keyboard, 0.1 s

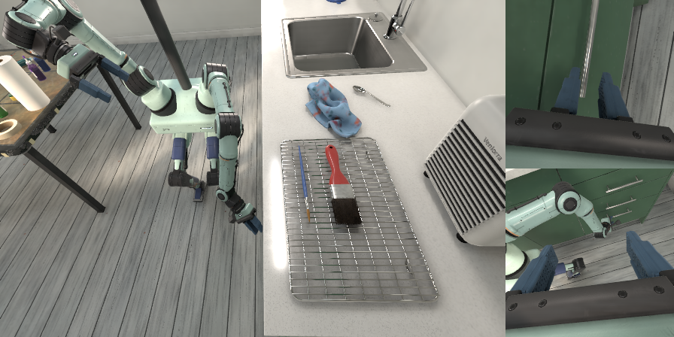R -420 361 596, 74 66 -12, -16 0 -99, 94. L -45 986 414, 59 62 -52, -72 70 2, 28. Camera 1222, -6 79 61, 100 7 0

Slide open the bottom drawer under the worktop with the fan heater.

L> d6 f5 s5
